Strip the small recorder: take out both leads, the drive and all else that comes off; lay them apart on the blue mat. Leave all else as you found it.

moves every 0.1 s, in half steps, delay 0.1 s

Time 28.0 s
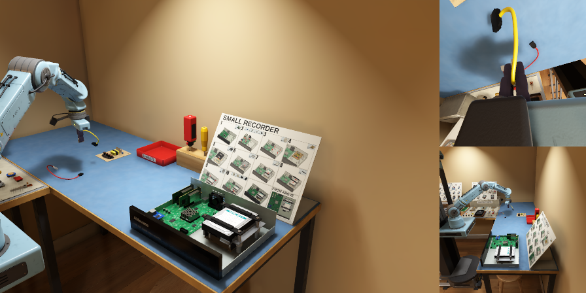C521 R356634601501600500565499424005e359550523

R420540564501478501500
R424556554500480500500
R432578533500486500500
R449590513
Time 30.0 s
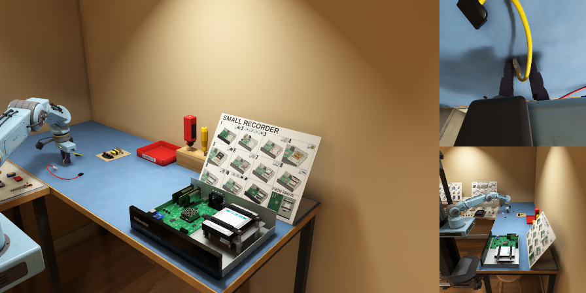C521 R332664614500600500578500437022e343587537

hold
R497488503
R494474503
R496454501
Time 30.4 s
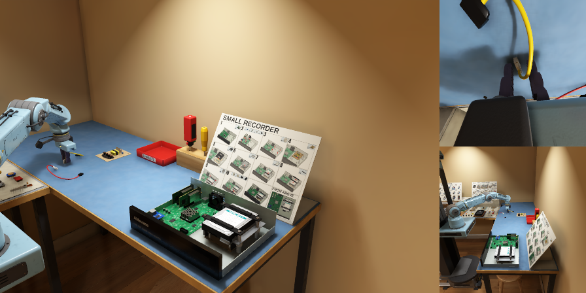C521 R331661614500600500578500437022e342586536

R499438499500500500540
R504428487500500500540
R510428473500500500540
R516424459500500500532
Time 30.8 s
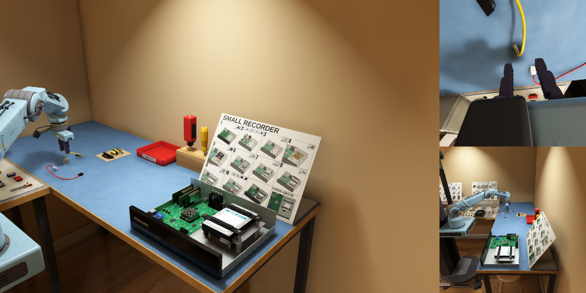C521 R332649612500600501578500437041e343578535

R518426452
R519426451
R519432454e523420461
R513450465
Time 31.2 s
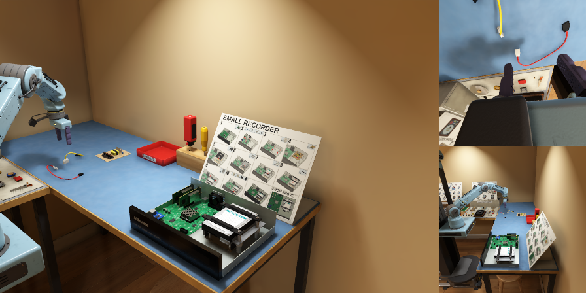C521 R336633602500600501578500437066e346556527

R509466477
R503484489
hold
hold
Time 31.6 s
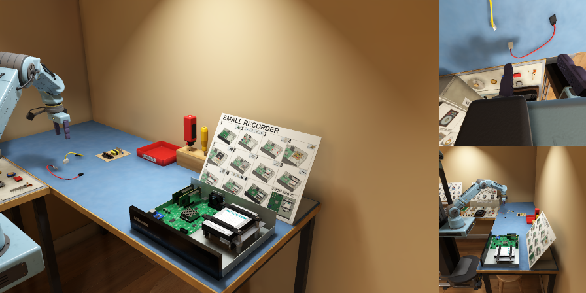C521 R337627598500600501578500437066e349547522

R500500500
hold
R501500501
R506504503500498500500
R508508506501494499500
R513510507504492499500
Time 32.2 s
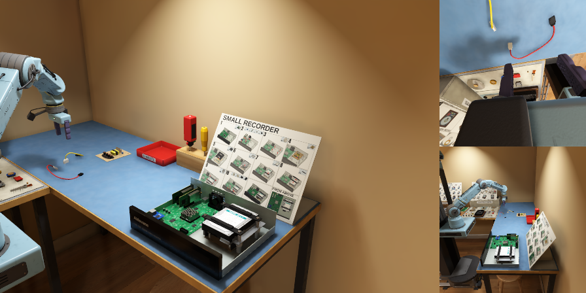C521 R338627598501600501578500438066e349548522

R515512510506488497500e499502501
R522516512507486496500e496502501
R524520516509484494500e499504501
R531522517510482493500e503506503
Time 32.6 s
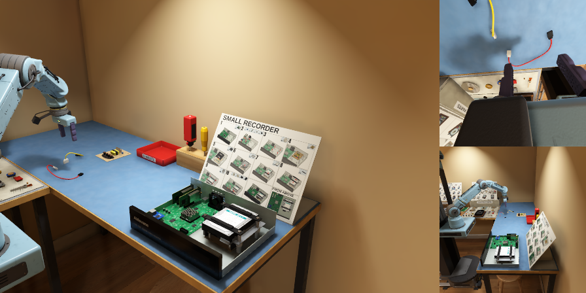C521 R343631601503600506585501447066e349549523

R537522517511480492500e503506506
R541524519513476490500e503504503
R546524522513474487500e503508506
R551526523513472487500e503510506
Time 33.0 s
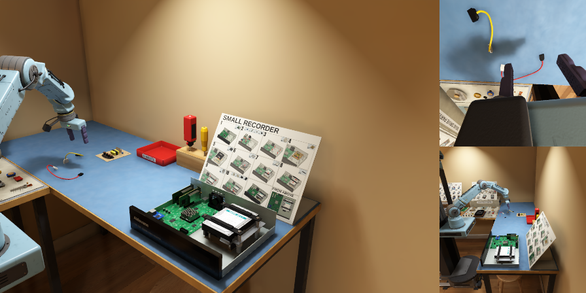C521 R351636605508598516593498463066e350550524

R555526525514470486500e503510506
R559524523516468482500e504508504
R565524523516466479500e506510506
R572522522514462475500e507512507
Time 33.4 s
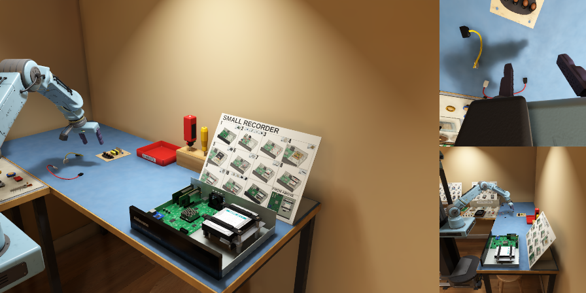C521 R362641610514595528598491483066e351552525

R575520522513460473500e508512506
R582518521513460470500e510514507
R585516518512458466500e513514507
R590514515512456461500e513516507
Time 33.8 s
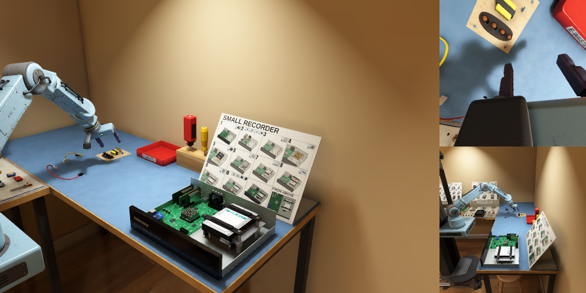C521 R379645615522588542595471510066e353555526

R592508514510456459500e513516507
R595506508508458456500
R593502504506460452500
R592498500503462449500
